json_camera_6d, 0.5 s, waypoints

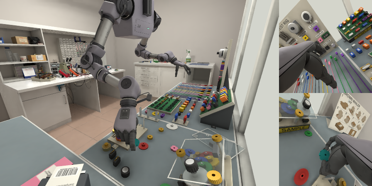R -23 190 467, 10 95 30, -14 31 -94, 21, tips 15 22 108, 23 71 110, 5 45 63, -12 42 56, -28 39 52. L 384 -163 1122, 21 96 18, -81 7 58, 96, tips 15 12 123, 26 -105 124, 5 -106 125, -16 -106 122, -40 -102 103. Base. Camera 391, -1 -95 -31
{"right": {"position": [-0.023, 0.190, 0.467], "rotation": [0.985, -0.049, -0.164, -0.141, 0.308, -0.941], "gripper": 0.021, "thumb": [0.015, 0.022, 0.108], "index": [0.023, 0.071, 0.110], "middle": [0.005, 0.045, 0.063], "ring": [-0.012, 0.042, 0.056], "little": [-0.028, 0.039, 0.052]}, "left": {"position": [0.384, -0.163, 1.122], "rotation": [-0.547, 0.270, -0.793, -0.810, 0.071, 0.583], "gripper": 0.096, "thumb": [0.015, 0.012, 0.123], "index": [0.026, -0.105, 0.124], "middle": [0.005, -0.106, 0.125], "ring": [-0.016, -0.106, 0.122], "little": [-0.040, -0.102, 0.103]}, "base": [0.000, 0.000, 0.000]}

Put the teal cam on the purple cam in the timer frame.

{"right": {"position": [-0.057, 0.151, 0.510], "rotation": [0.977, -0.044, -0.209, -0.185, 0.311, -0.932], "gripper": 0.006, "thumb": [0.016, 0.027, 0.108], "index": [0.022, 0.066, 0.108], "middle": [0.005, 0.044, 0.064], "ring": [-0.012, 0.042, 0.056], "little": [-0.027, 0.040, 0.051]}, "left": {"position": [0.384, -0.163, 1.122], "rotation": [-0.547, 0.271, -0.793, -0.810, 0.071, 0.583], "gripper": 0.096, "thumb": [0.015, 0.012, 0.123], "index": [0.026, -0.105, 0.124], "middle": [0.005, -0.106, 0.125], "ring": [-0.016, -0.106, 0.122], "little": [-0.040, -0.102, 0.103]}, "base": [0.000, 0.000, 0.000]}
